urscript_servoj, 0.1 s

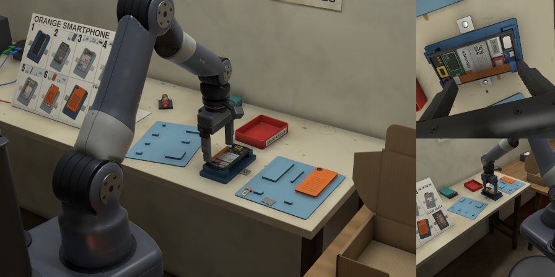R joints -13 43 84 -1 52 92, 526 107 55, 1 -2 -100, -98 -20 0, 91. Torso joints 516. Camera -560 -1029 963, 59 64 -49, 72 -69 -4
servoj([-0.2312, 0.7550, 1.4680, -0.0205, 0.9153, 1.6141])
rq_move(43)
set_torso([0.516])

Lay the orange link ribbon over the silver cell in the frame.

servoj([-0.2265, 0.7615, 1.4671, -0.0108, 0.9083, 1.6035])
rq_move(45)
